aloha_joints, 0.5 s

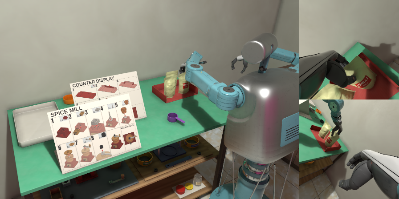R joints 100 81 -73 127 76 -60 30, 504 -294 213, 16 6 -98, 92 34 17, 52, tips 15 14 124, 21 80 125, 4 80 126. L joints 105 -2 -94 46 63 -63 56, 721 -3 134, 5 0 -100, -100 0 -5, 17, tips 15 -29 123, 20 -61 124, 4 -62 124. Torso joints 206. Base. Camera -656 1132 936, 74 -45 -49, -51 -86 2
[1.826, -0.041, -1.647, 0.794, 1.091, -1.095, 0.975, 0.18, 0.015, -0.029, 0.123, 0.020, -0.061, 0.124, 0.004, -0.062, 0.124, 1.741, 1.413, -1.273, 2.216, 1.324, -1.042, 0.531, 0.54, 0.015, 0.014, 0.124, 0.021, 0.080, 0.125, 0.004, 0.080, 0.126, 0.206, 0.000, 0.000, 0.000]

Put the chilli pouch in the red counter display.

[1.804, -0.039, -1.623, 0.798, 1.053, -1.097, 0.977, 0.05, 0.015, -0.028, 0.123, 0.020, -0.062, 0.125, 0.004, -0.063, 0.124, 1.741, 1.412, -1.273, 2.215, 1.325, -1.042, 0.531, 0.54, 0.015, 0.013, 0.125, 0.021, 0.080, 0.125, 0.004, 0.080, 0.126, 0.206, 0.000, 0.000, 0.000]
